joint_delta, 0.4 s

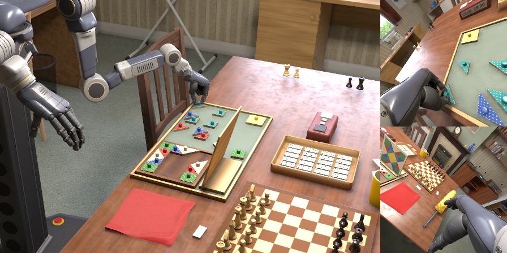R joints 96 67 -38 111 81 -108 -1, 324 -449 362, 0 0 -100, 100 0 0, 96, tips 15 -12 123, 21 106 124, 4 106 125, -13 107 122, -28 104 102. L joints -10 13 46 93 -9 -64 0, 461 421 33, 0 0 -100, -80 -60 0, 1, tips 15 -34 125, 16 -57 126, 6 -44 73, -10 -40 64, -21 -39 58. Torso joints 585. Base. Camera 873 -1413 1024, -20 84 -51, 97 25 2

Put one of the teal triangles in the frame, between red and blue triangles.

L502507498515497480497499t500492498i501507498m500500496r500500496l501499497 B500500500
